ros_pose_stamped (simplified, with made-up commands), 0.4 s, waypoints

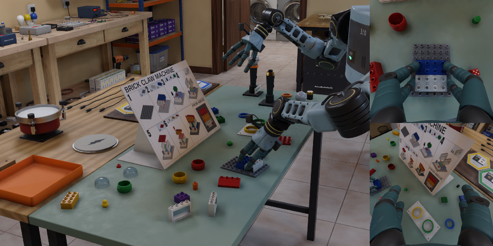R 438 -361 260, 66 22 -72, 31 -95 0, 112, tips 19 -66 131, 19 66 131, -19 66 131, -19 -66 131. L 446 23 35, 42 -34 -84, -63 -77 0, 43, tips 19 30 131, 19 -30 131, -19 -37 132, -19 36 131. Base. Camera 685 1376 669, -2 -94 -35, -100 4 -4
right_pose: {position: {x: 0.4377, y: -0.3607, z: 0.2595}, orientation: {x: -0.916, y: -0.145, z: -0.370, w: 0.059}}
right_gripper: {position: 0.1117}
right_thumb: {thumb_x: 0.0186, thumb_y: -0.0659, thumb_z: 0.1311}
right_index: {index_x: 0.0186, index_y: 0.0657, index_z: 0.1312}
right_middle: {middle_x: -0.0186, middle_y: 0.0657, middle_z: 0.1312}
right_ring: {ring_x: -0.0186, ring_y: -0.0658, ring_z: 0.1312}
left_pose: {position: {x: 0.4459, y: 0.0226, z: 0.0349}, orientation: {x: 0.903, y: -0.324, z: 0.267, w: 0.093}}
left_gripper: {position: 0.0434}
left_thumb: {thumb_x: 0.0186, thumb_y: 0.0298, thumb_z: 0.1310}
left_index: {index_x: 0.0186, index_y: -0.0298, index_z: 0.1311}
left_middle: {middle_x: -0.0186, middle_y: -0.0368, middle_z: 0.1316}
left_ring: {ring_x: -0.0186, ring_y: 0.0359, ring_z: 0.1314}
base: {forward: 0.0000, left: 0.0000, turn_left: 0.000}

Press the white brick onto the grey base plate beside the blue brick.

right_pose: {position: {x: 0.4400, y: -0.3609, z: 0.2589}, orientation: {x: -0.916, y: -0.145, z: -0.369, w: 0.059}}
right_thumb: {thumb_x: 0.0186, thumb_y: -0.0658, thumb_z: 0.1312}
right_ring: {ring_x: -0.0186, ring_y: -0.0657, ring_z: 0.1312}
left_pose: {position: {x: 0.4464, y: 0.0229, z: 0.0351}, orientation: {x: 0.903, y: -0.323, z: 0.265, w: 0.095}}
left_gripper: {position: 0.0748}
left_thumb: {thumb_x: 0.0186, thumb_y: 0.0498, thumb_z: 0.1310}
left_index: {index_x: 0.0186, index_y: -0.0498, index_z: 0.1311}
left_middle: {middle_x: -0.0186, middle_y: -0.0083, middle_z: 0.1256}
left_ring: {ring_x: -0.0186, ring_y: 0.0085, ring_z: 0.1263}
